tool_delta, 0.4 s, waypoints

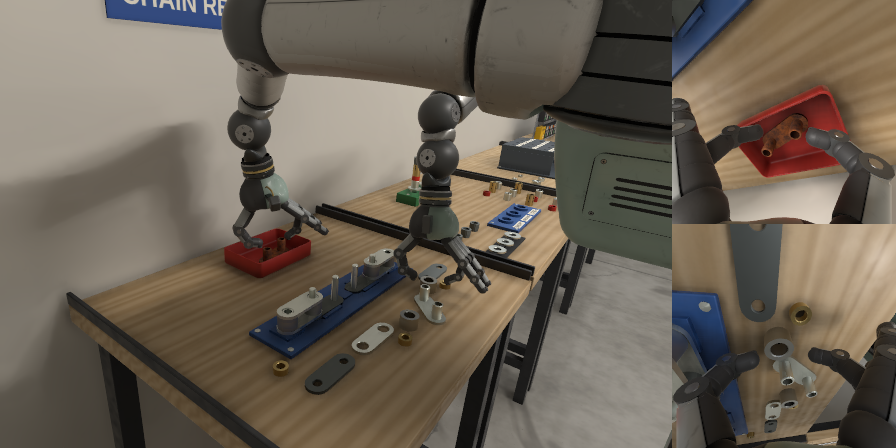R 204 392 740, 3 97 -23, 89 -13 -44, 51, tips 0 -35 130, 23 99 133, 0 33 132, -23 99 133. L -103 358 806, 19 98 8, -93 21 -31, 44, tips 0 32 129, 23 -100 132, 0 -29 130, -23 -99 132. Base. Camera 415, 2 36 93, 100 -6 0

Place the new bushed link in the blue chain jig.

R456515494505516452499t500501500i500504497m500500500r500504496 L628452501500500557501t500501500i500497497m500499500r500497497 B500500500
